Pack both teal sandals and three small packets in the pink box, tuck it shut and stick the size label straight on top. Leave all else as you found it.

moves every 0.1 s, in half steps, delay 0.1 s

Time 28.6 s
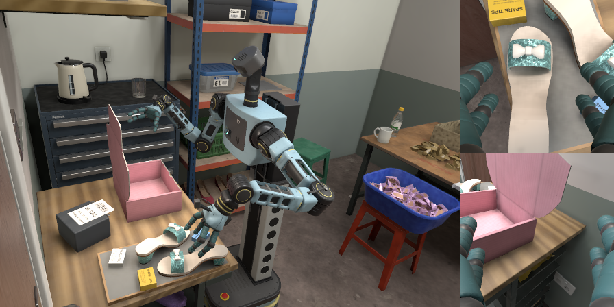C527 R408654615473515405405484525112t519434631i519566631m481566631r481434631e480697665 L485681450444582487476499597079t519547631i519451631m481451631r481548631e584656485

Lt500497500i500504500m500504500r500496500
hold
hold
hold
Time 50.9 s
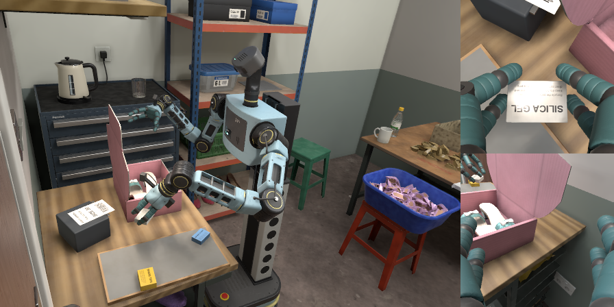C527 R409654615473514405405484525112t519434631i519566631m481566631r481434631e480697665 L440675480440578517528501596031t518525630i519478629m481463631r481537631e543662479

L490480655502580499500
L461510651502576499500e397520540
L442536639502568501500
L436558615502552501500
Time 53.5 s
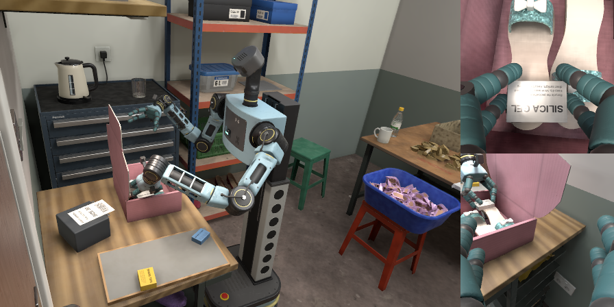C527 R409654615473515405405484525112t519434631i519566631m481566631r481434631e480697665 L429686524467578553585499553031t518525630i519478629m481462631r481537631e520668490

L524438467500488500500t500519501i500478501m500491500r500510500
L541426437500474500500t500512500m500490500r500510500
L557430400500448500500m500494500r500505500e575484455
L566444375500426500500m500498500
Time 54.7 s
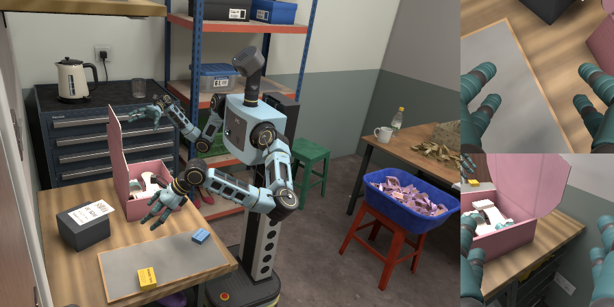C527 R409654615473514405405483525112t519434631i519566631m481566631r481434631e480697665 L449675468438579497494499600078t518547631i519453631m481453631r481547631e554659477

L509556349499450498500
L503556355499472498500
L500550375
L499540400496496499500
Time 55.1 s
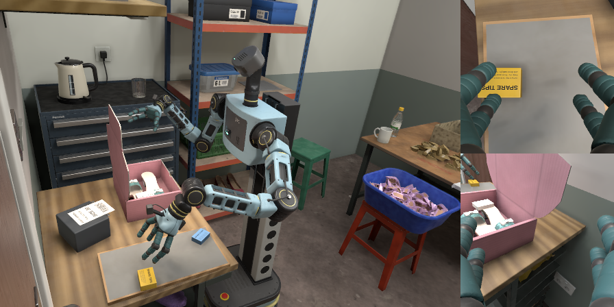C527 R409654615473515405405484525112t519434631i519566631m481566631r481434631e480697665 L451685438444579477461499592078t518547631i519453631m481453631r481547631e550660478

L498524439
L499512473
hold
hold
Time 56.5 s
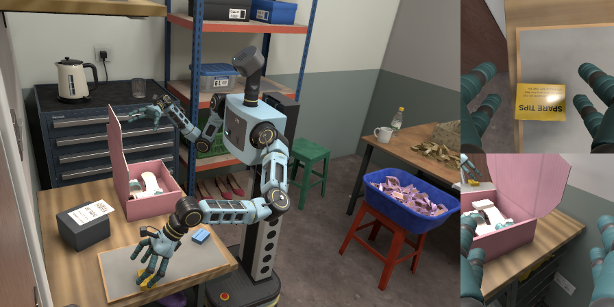C527 R409654615473515405405484525112t519434631i519566631m481566631r481434631e480697665 L450690428444579476461500592078t518547631i519453631m481453631r481547631e547660478

L503546511
L502538507
L501522502
hold
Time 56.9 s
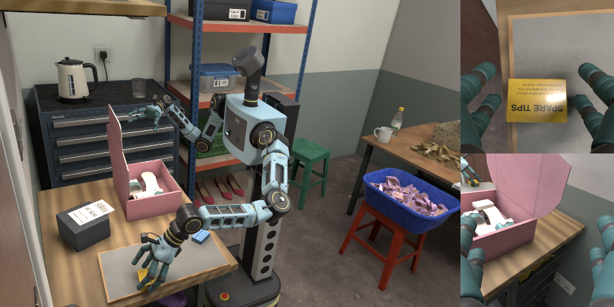C527 R409654615473515405405484525112t519434631i519566631m481566631r481434631e480697665 L450697429444579477462500592078t518547631i519453631m481453631r481547631e548662479

hold
hold
Lt500495500i500506500m500505500r500495500
L499498502t500489500i500512500m500511500r500489500
Lt500489500i500512500m500511500r500489500
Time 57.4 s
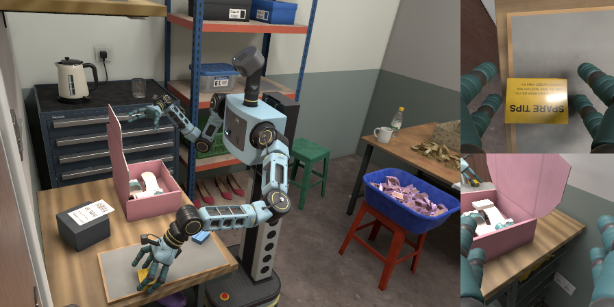C527 R409654615473515405405484525112t519434631i519566631m481566631r481434631e480697665 L450697429444579477462500592069t518543631i519457631m481456631r481544631e548663479

L501498502t500489500i500512500m500511500r500489500
Lt500488500i500512500m500512500r500489500
L501496502t500495500i500504500m500501500r500499500
L499482502t500500499i500503499m500506499r500494499
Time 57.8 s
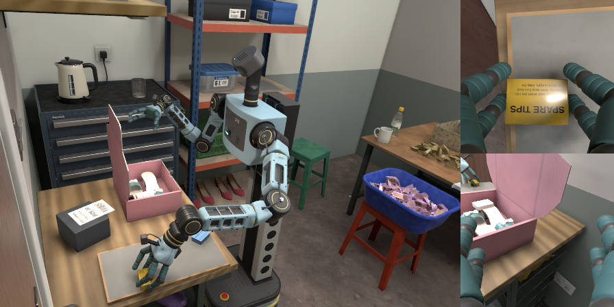C527 R409654615473515405405484525112t519434631i519566631m481566631r481434631e480697665 L450697429444579477462500592043t518529631i519470631m481462632r481538632e548663479

L500466508t500499498i500506498m500511498r500488498
L498450537500504500500t500496499i500509498m500515498r500485498e505496497
L494444573500510500500
L490442609500522500500
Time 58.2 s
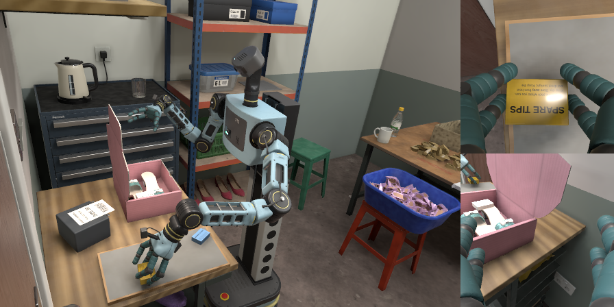C527 R409654615473515405405484525112t519434631i519566631m481566631r481434631e480697665 L449691434443579478464500593035t518527630i519476629m481463631r481538631e549662478

L486442629500532500500
L485446643502544501500
L483448647502550501500
L483452649502556501500
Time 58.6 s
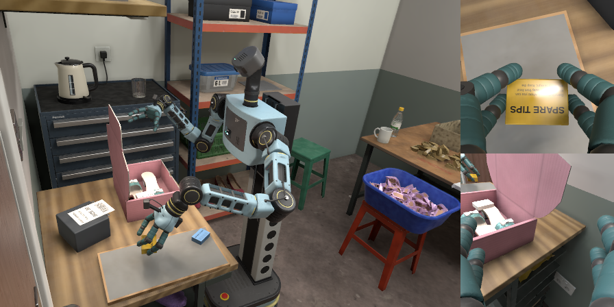C527 R409654615473515405405484525112t519434631i519566631m481566631r481434631e480697665 L447682454440579488481501598032t518526630i519478629m481463631r481538631e551661478

L482456651502560501500
L480460652502562501500e459512507
L479464654502564499500e445516511
L475472655502566499500
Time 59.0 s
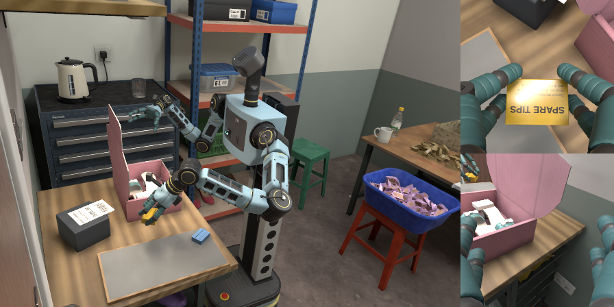C527 R409654615473515405405484525112t519434631i519566631m481566631r481434631e480697665 L443675483440579512519500598032t518526630i519478629m481463631r481538631e546662479

L473478654502566501500
L471484656502566501500
L469490655502564501500
L464498656502562501500
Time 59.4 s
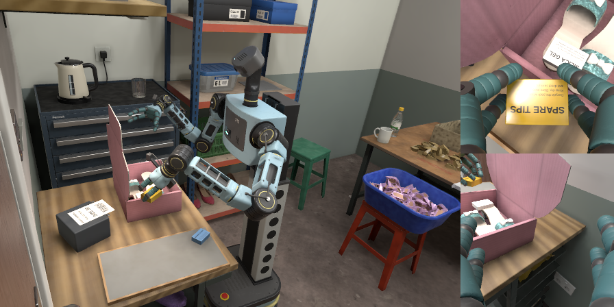C527 R409654615473515405405484525112t519434631i519566631m481566631r481434631e480697665 L438672510449579533555500584032t518526630i519478629m481463631r481538631e533664482

L460506655502560501500
L459514653502556501500e403512558
L458520650502552501500e404512567
L456530648502544501500
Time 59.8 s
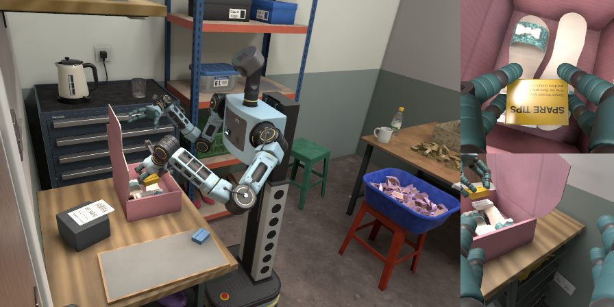C527 R408654615473515405405484525112t519434631i519566631m481566631r481434631e480697665 L432673533462579547577499564032t518526630i519478629m481463631r481538631e521665488

L455536643499534502500
L457542629499522502500
L466544607
L479546567
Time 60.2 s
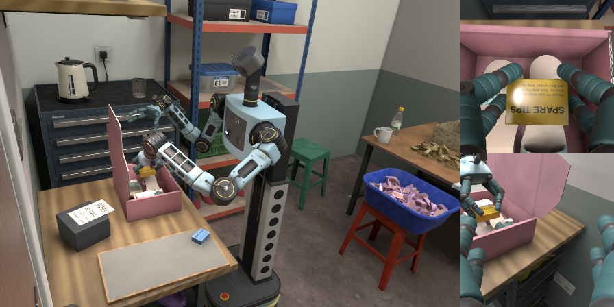C527 R408654615473515405405484525112t519434631i519566631m481566631r481434631e480697665 L423681559472579554588499547032t518526630i519478629m481463631r481538631e504666502

L491544533
L500530508
hold
hold
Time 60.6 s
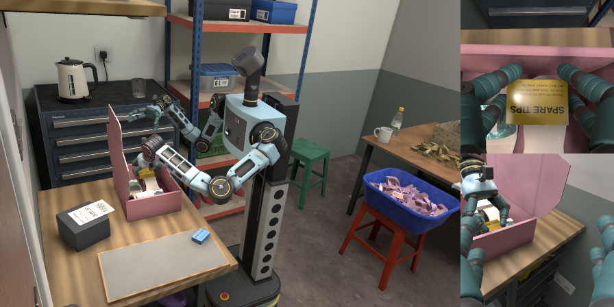C527 R408654615473515405405484525112t519434631i519566631m481566631r481434631e480697665 L422687563472579554588499547032t518526630i519478629m481463631r481538631e504668505

L502500499
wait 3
L503498497
hold
L505498497
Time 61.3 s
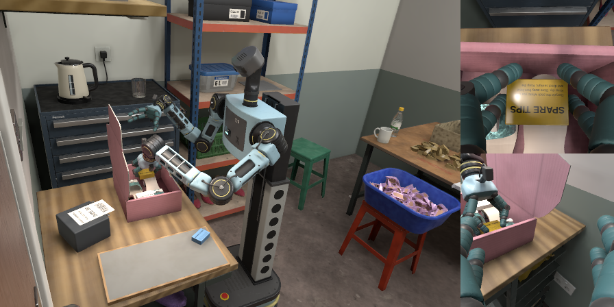C527 R408654615473514405405484525112t519434631i519566631m481566631r481434631e480697665 L422687563471579554588500547032t518526630i519478629m481463631r481538631e504669504

hold
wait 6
L502498499
L502494499t500503500i500497501m500511499r500489499
L503480497t500510501i500487502m500502500r500498500
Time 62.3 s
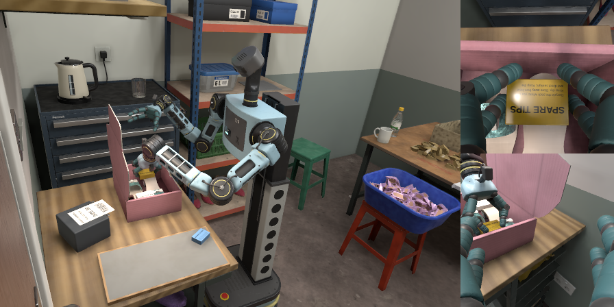C527 R408654615473514405405484525112t519434631i519566631m481566631r481434631e480697665 L422687563471579554588500547032t518526630i519478629m481463631r481538631e504669504

L509464490t500517501i500479502m500494500r500506500
L526456466t500516501i500479501m500492500r500508500e512492480
L545454438m500492500r500508500e534498462
L567456411m500495500r500505500
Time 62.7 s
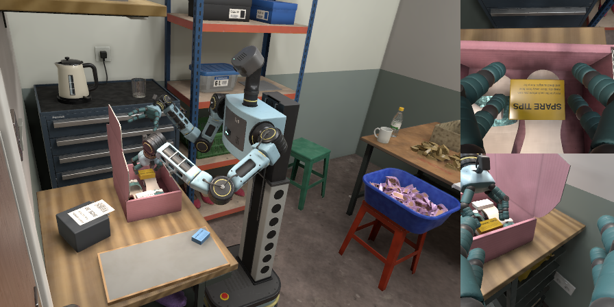C527 R408654616473514405405484525112t519434631i519566631m481566631r481434631e480697665 L424681560471579554588500547067t518543631i519460631m481458631r481543631e505667503

L582458392500498500500m500498500r500502500
L593462385499490498500
L597468384497480495500r500499500
L601476385495472495500
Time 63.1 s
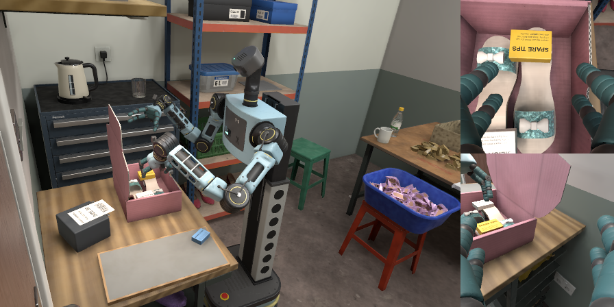C527 R408654615473514405404484525112t519434631i519566631m481566631r481434631e480697665 L437674542469579553586500551074t518545632i519455631m481455631r481546631e516667492

L602486388493466494500e620488444
L604498388494462492500
L604512388492460492500
L602524388492460492500
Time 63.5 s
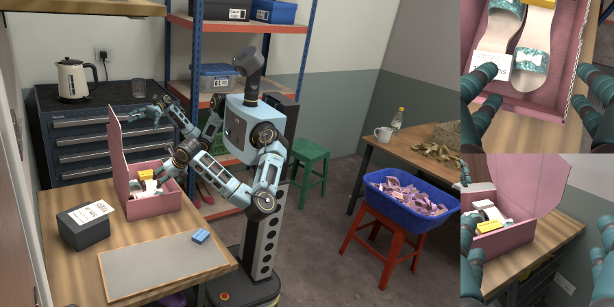C527 R409654615473514405404484525112t519434631i519566631m481566631r481434631e480697665 L454672522462582543574499567074t518545632i519455631m481455631r481545631e537665482

L599534391492462492500
L588540400494468492500e646414489
L576540413495476495500e617424504
L566540421495482495500e585488522
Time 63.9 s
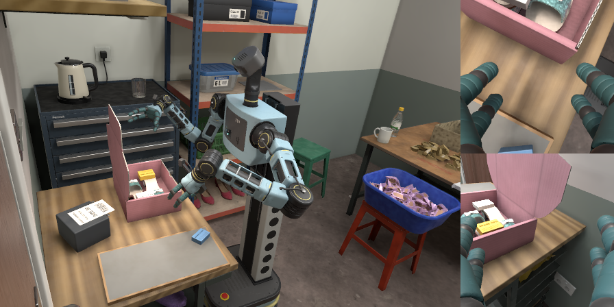C527 R409654615473514405404483525112t519434631i519566631m481566631r481434631e480697665 L472679501456585531556499583074t518545632i519455631m481455631r481545631e570651477

L566544415497488497500e563550541
L569550409497492497500
L566548413
L552538434
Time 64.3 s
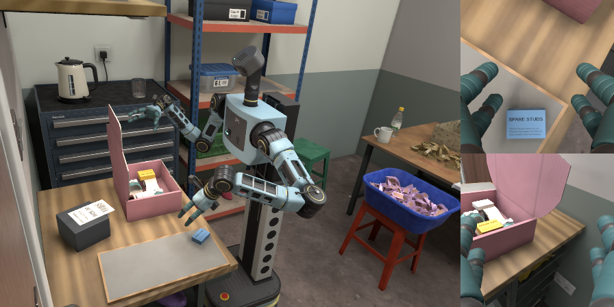C527 R408654615473515405404484525112t519434631i519566631m481566631r481434631e480697665 L481686489455585527552500586074t518545632i519455631m481455631r481545631e578658483

L530522461
L513510483
hold
L502500501
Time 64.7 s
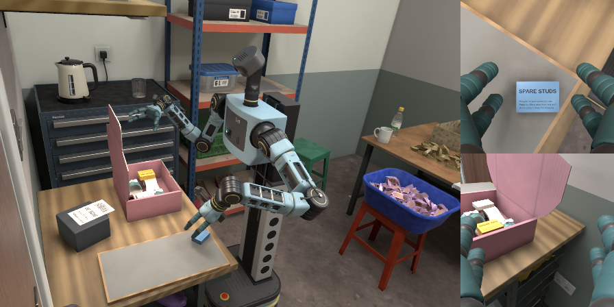C527 R409654615473515405405484525112t519434631i519566631m481566631r481434631e480697665 L486690481456586527551500586074t518545632i519455631m481455631r481545631e582663487

hold
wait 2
L501500504
hold
L501498504
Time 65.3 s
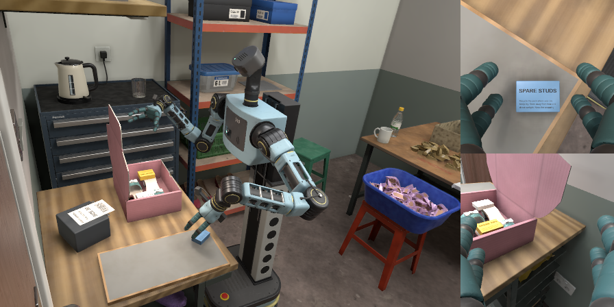C527 R409654615473515405405484525112t519434631i519566631m481566631r481434631e480697665 L486690482456586527551500586074t518545632i519455631m481455631r481545631e582663487

hold
L501498502
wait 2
L501514502500498500500
L501534502
L501544502
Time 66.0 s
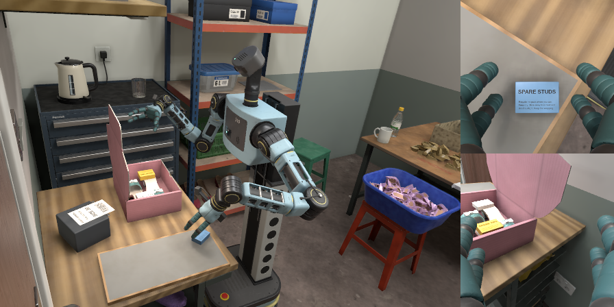C527 R409654615473515405405484525112t519434631i519566631m481566631r481434631e480697665 L486690482456586526551500586074t518545632i519455631m481455631r481545631e582663487

L501542502
L502526501
hold
L502502501
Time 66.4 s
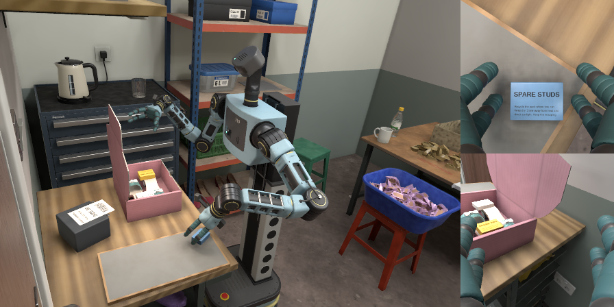C527 R409654615473515405405484525112t519434631i519566631m481566631r481434631e480697665 L486697482456586526551499586074t518545632i519455631m481455631r481545631e582665489

L501500502
hold
Lt500499500i500503500m500501500r500498500
Lt500489500i500512500m500511500r500489500
Li500512500r500489500
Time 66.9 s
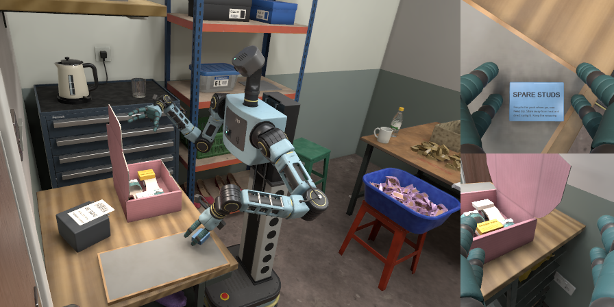C527 R409654615473515405405484525112t519434631i519566631m481566631r481434631e480697665 L486698482456586526551500586069t518543632i519458631m481456631r481543631e583665489

Lt500489500i500512500m500511500r500489500
Lt500488500i500512500m500512500r500488500
Lt500488500i500512500m500504500r500496500
Lt500499499i500502500m500503499r500497499
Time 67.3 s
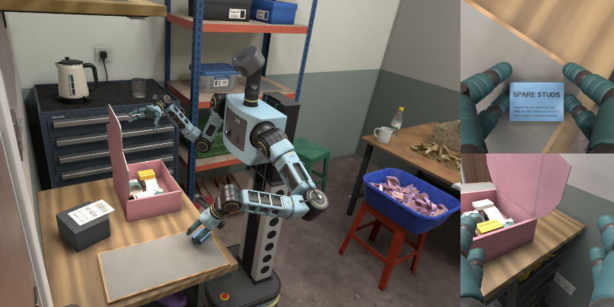C527 R409654615473515405405484525112t519434631i519566631m481566631r481434631e480697665 L486698482456586526551500586043t518530632i519470631m481465632r481535632e583665489

L499486502t500500498i500503498m500508498r500492498
L499470504t500498498i500506497m500514497r500486497
L481450515500504500500i500508498m500515498r500485498
L457438536500510500500m500514498r500486498
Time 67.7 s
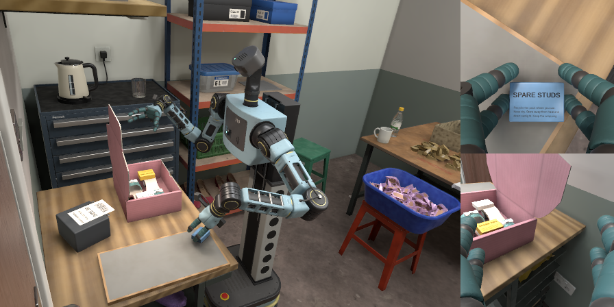C527 R409654615473515405405484525112t519434631i519566631m481566631r481434631e480697665 L485694483456586526551500586031t518525630i519478629m481465631r481534631e582663488

L438436549500516500500
L434442550500518500500
L439448545502516501500e434456461
L434448548501518502500e408520480
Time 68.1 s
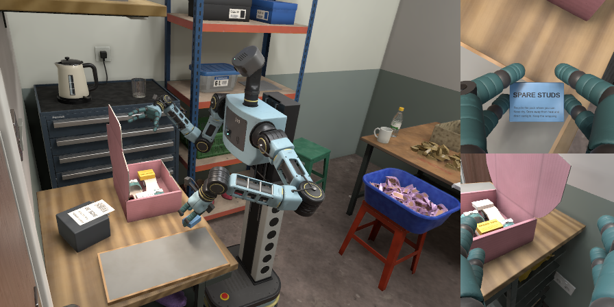C527 R408654615473515405405484525112t519434631i519566631m481566631r481434631e480697665 L476685490459586530558500581027t518524630i519481629m481465631r481534631e575653480

L418442564501526502500e367558494
L394442580501534502500
L380450593499536502500
L375468598499536502500
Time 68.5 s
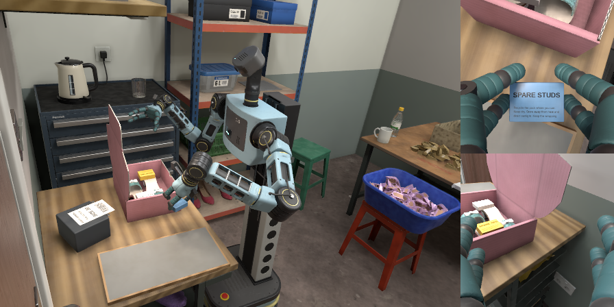C527 R409654615473515405405483525112t519434631i519566631m481566631r481434631e480697665 L461676500464586537570499571027t518524630i519481629m481465631r481534631e555659477

L377490598499534502500
L385512592499528502500
L401532580499520502500
L424544562499512502500
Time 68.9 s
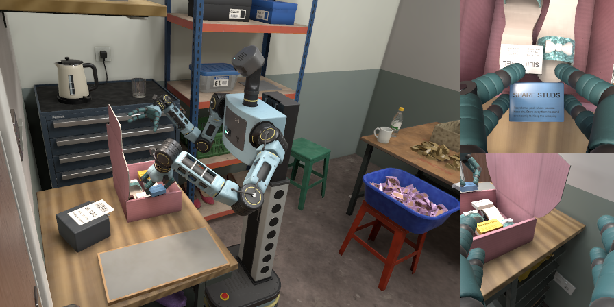C527 R408654615473515405405484525112t519434631i519566631m481566631r481434631e480697665 L438676518473586543583499555027t518524630i519481629m481465631r481534631e521662486

L457548536
L482542514
L498526499
L503512497
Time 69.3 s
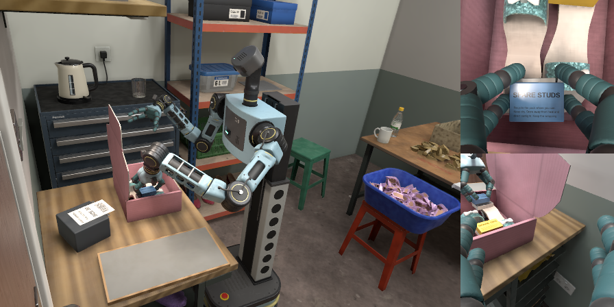C527 R408654615473515405405484525112t519434631i519566631m481566631r481434631e480697665 L432682523474586543585499553027t518524630i519481629m481465631r481534631e517663489

hold
hold
hold
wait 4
L502498501
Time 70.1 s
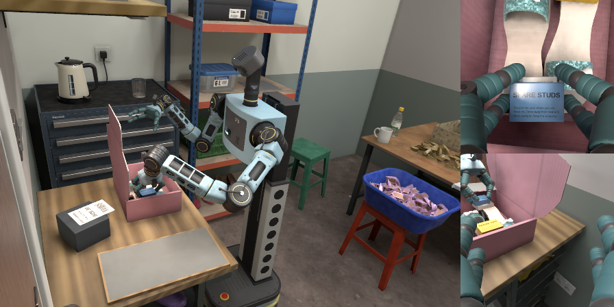C527 R409654615473514405405484525112t519434631i519566631m481566631r481434631e480697665 L432683523473586543585499553027t518524630i519481629m481465631r481534631e518664489

L502494501t500504501i500495501m500510499r500491499
L502482501t500511501i500485502m500501500r500500499
L504466501t500517501i500478502m500493500r500507500
L507444504t500515501i500481501m500492500r500508500
L513428506m500492500r500508500
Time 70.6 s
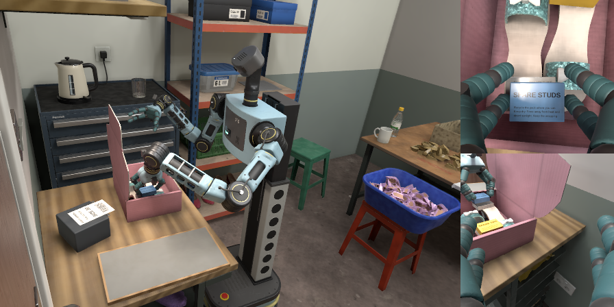C527 R408654615473515405405484525112t519434631i519566631m481566631r481434631e480697665 L432679523473586543585499553059t518539631i519463631m481461631r481539631e517662489

L528426512i500494500m500496500r500504500e493484496
L538436519t500501500
L533458516
hold
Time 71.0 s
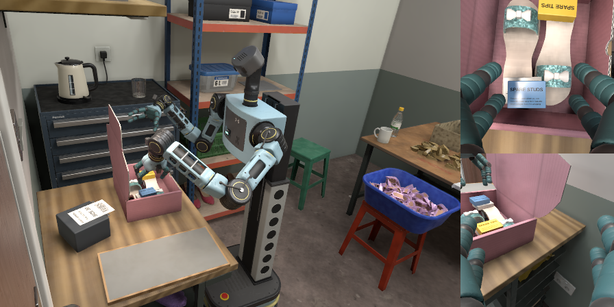C527 R409654615473514405405484525112t519434631i519566631m481566631r481434631e480697665 L437667525473586543585500553068t518542631i519458631m481457631r481542631e516660488

L508494502
hold
hold
L502498501
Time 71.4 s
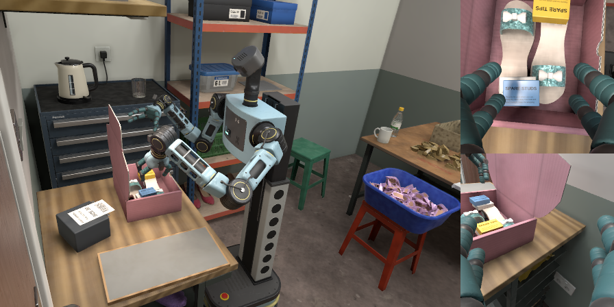C527 R408654615473515405405484525112t519434631i519566631m481566631r481434631e480697665 L438667526473586543585499553068t518542631i519458631m481457631r481542631e517659488

R504492501 L502492501
R502482501e498484499 L502482501e500484500
R502470501e498470499 L502470501e500470500
R502456501e500456500 L502458501e502456501
R504446499e498450501 L504446501e500450500
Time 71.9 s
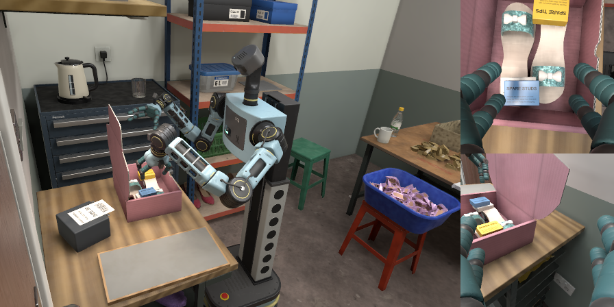C527 R408652615473514405405484525112t519434631i519566631m481566631r481434631e480695665 L438664526473586543585499553068t518542631i519458631m481457631r481542631e516657488

R504436501e491446502 L504436501e496444499
R502440501e493446502 L502440501e498446501
R502444501e496446501 L502444501e498448501
R502448499e500448500 L502448501e500450500
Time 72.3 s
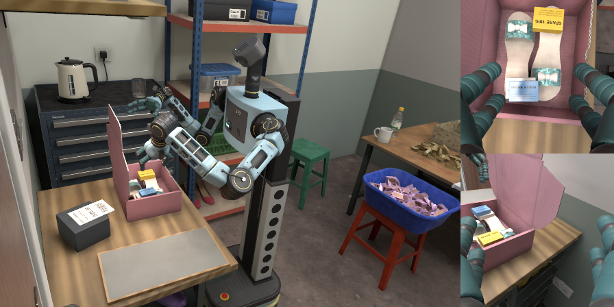C527 R409642615473515405405484525112t519434631i519566631m481566631r481434631e479686666 L438654526473586543585499553068t518542631i519458631m481457631r481542631e516648487

R502446499e498448499 L502446501e500448500
R504448501e501448498 L502450499e500450500
R502448501e499448498 L502448499e500448500
R502448501e498448499 L502448501e500448500
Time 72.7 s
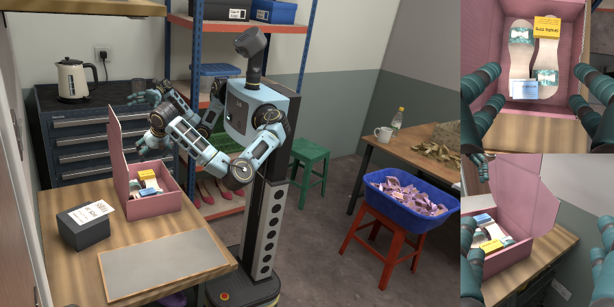C527 R409632615473515405405484525112t519434631i519566631m481566631r481434631e479675665 L438644526473586543585499553068t518542631i519458631m481457631r481542631e516637488

R502448501e498448499 L504448501e500450500
R504448501e498448499 L502448501e500450500
R504448501e498448499 L504448501e500450500
R504448499e498448499 L502448501e500450500
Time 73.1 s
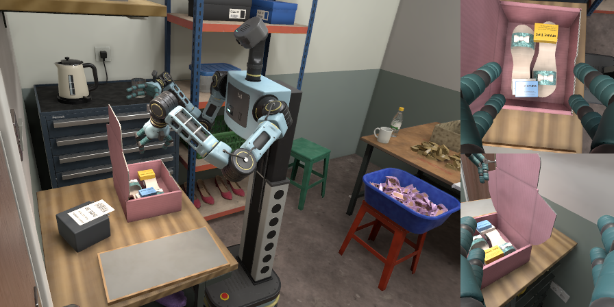C527 R408624615473515405405484525112t519434631i519566631m481566631r481434631e479668665 L438637526473586543585499553068t518542631i519458631m481457631r481542631e516630487

R502448499e500448500 L502450501e500450500
R502446501e498448499 L502448501e500448500
R502448501e500448500 L502448501e500450500
R502448501e498448499 L504446499e500450500
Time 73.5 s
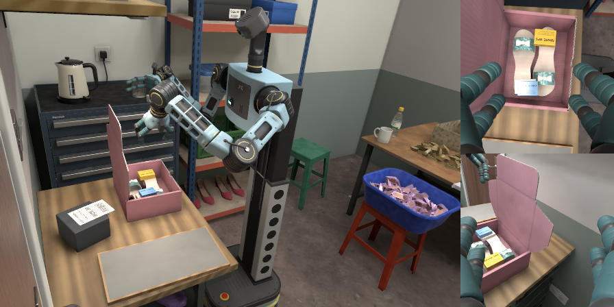C527 R408615615473515405405484525112t519434631i519566631m481566631r481434631e479660666 L438628526473586543585499553068t518542631i519458631m481457631r481542631e516621487

R504450501e501450498 L504450499e500452500
R504458501e505452497 L504458501e504454501
R504470501e507460496 L502470501e504464501
hold
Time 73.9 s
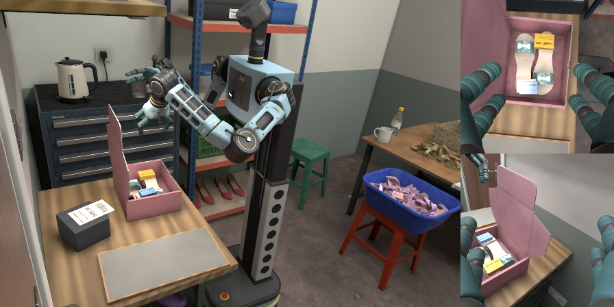C527 R409607615473514405405484525112t519434631i519566631m481566631r481434631e479651665 L438619526473586543585499553068t518542631i519458631m481457631r481542631e516613487

hold
hold
hold
R502496501
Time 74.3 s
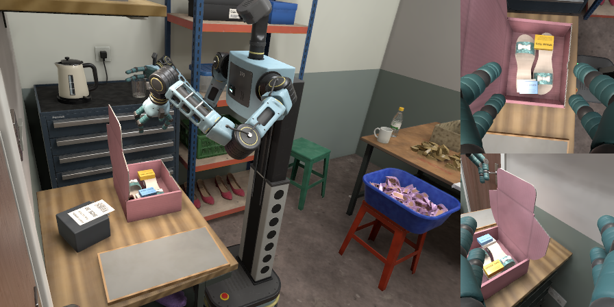C527 R409605615473514405405484525112t519434631i519566631m481566631r481434631e481648665 L438618526473586543585499553068t518542631i519458631m481457631r481542631e517610488

hold
R504498499499496498500t500506500i500494500m500494500r500506500 L505496497506500502500t500494500i500506500m500506500r500494500
R508502492488478476500t500512500i500488500m500488500r500512500 L511496484530500504500t500488500i500512500m500512500r500488500
R513504485476458454500t500512500 L515494469559500511500t500488500i500512500r500488500
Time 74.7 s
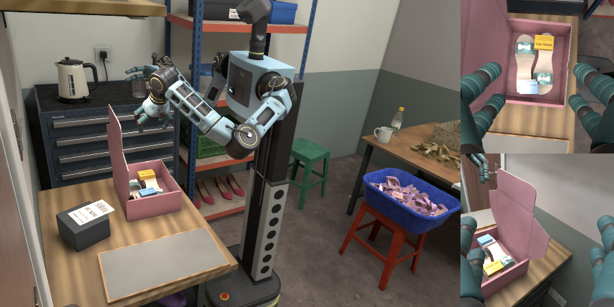C527 R408605615473514405404484524112t519435631i519565631m481565631r481435631e480648665 L438618526473586544585499553067t518542631i519458631m481458631r481542631e517610487

R516504482466444436500t500511500i500489500m500489500r500511500 L516490450580498518500t500488500i500512500m500512500r500488500
R516504482464440430500t500511500i500489500m500489500r500511500 L514484442586492526500t500489500i500512500m500512500r500488500
R513500491464440428500t500511500i500489500m500489500r500511500 L511480439584484532500t500496499i500505499m500505499r500495499
R510494503465440426500t500511500i500489500m500489500r500511500e460482495 L510480443581478537500t500496500i500504500m500504500r500496500e560574529
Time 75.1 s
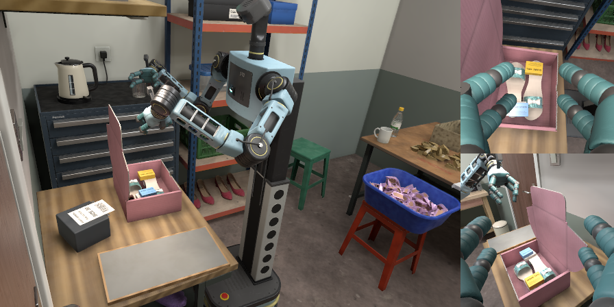C527 R411606613504501400402518496085t519450631i519551632m481551632r481449632e474646664 L440615520466560573585486551038t518527631i519472631m481472631r481528631e526618487

R501492513466446422500t500511500i500490500m500490500r500510500e467484499 L506484450578470539500t500497499i500504499m500504499r500496499e555582547
R489492516468452416500t500511500i500489500m500489500r500511500 L504490457576464540500t500493499i500509498m500509498r500491498
R478494512471462411500t500511500i500489500m500489500r500511500 L498496464573454535500t500499500i500502500m500502500r500499500
R470498502474468408500t500512500i500489500m500489500r500511500 L495498467570448530500t500496499i500505499m500506499r500495499
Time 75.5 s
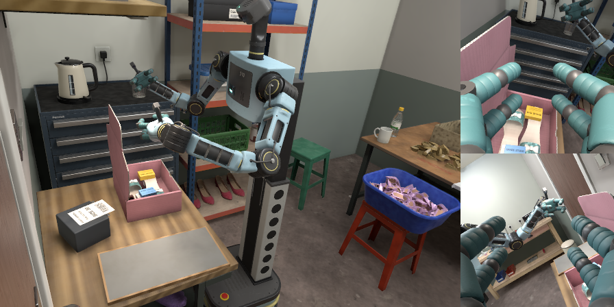C527 R412604614531473409427554459059t519464631i519539632m481539632r481461632e468643663 L440611511445512583580479556027t518521631i519478630m481478631r481522630e537631493

R465502490479476405500t500511499i500488499m500488499r500512499 L489500466571442520500t500502501i500498501m500498501r500502501
R460504478483484404500t500506499i500489499m500489499r500511499 L486500463570440511500i500498501
R455506467486492401500t500504500i500494500m500494500r500506500 L481500457571440499500
R452508457489500399500t500501500i500499500m500499500r500501500 L476500452571440491500
